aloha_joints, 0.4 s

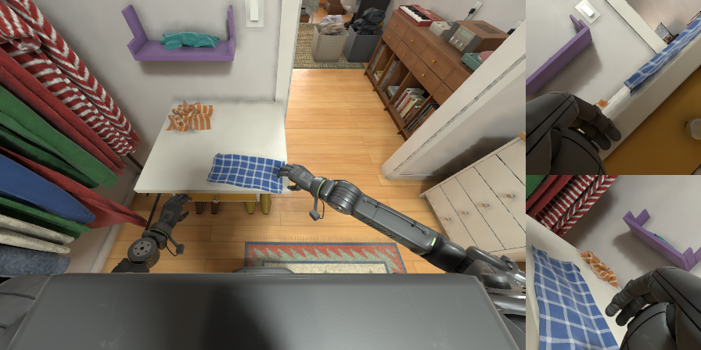R joints 12 52 -47 122 26 -20 17, 430 -76 891, 36 39 -85, 57 63 53, 41, tips 13 12 105, 18 66 105, 3 66 105, -10 66 102, -23 68 92. L joints -38 30 2 114 105 -2 -80, 376 281 800, 58 -11 -80, -79 17 -59, 42, tips 13 -12 105, 18 -66 105, 3 -67 106, -10 -67 102, -24 -69 92. Torso joints 753. Base. Head 0 57. Camera 121 1 1414, 54 0 -84, 0 -100 0
[-0.669, 0.522, 0.042, 1.984, 1.826, -0.027, -1.397, 0.52, 0.013, -0.012, 0.105, 0.018, -0.066, 0.105, 0.003, -0.067, 0.106, -0.010, -0.067, 0.102, -0.024, -0.069, 0.092, 0.214, 0.899, -0.825, 2.138, 0.456, -0.354, 0.305, 0.50, 0.013, 0.012, 0.105, 0.018, 0.066, 0.105, 0.003, 0.066, 0.105, -0.010, 0.066, 0.102, -0.023, 0.068, 0.092, 0.753, 0.000, 0.000, 0.000, 0.001, 1.000]

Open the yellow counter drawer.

[-0.566, 0.511, -0.194, 1.749, 1.155, 0.439, -0.777, 0.52, 0.013, -0.012, 0.105, 0.018, -0.066, 0.105, 0.003, -0.066, 0.106, -0.010, -0.067, 0.102, -0.024, -0.068, 0.092, 0.214, 0.901, -0.825, 2.139, 0.457, -0.355, 0.306, 0.51, 0.013, 0.013, 0.105, 0.018, 0.066, 0.105, 0.003, 0.066, 0.105, -0.010, 0.066, 0.102, -0.023, 0.067, 0.092, 0.752, 0.000, 0.000, 0.000, 0.001, 0.999]
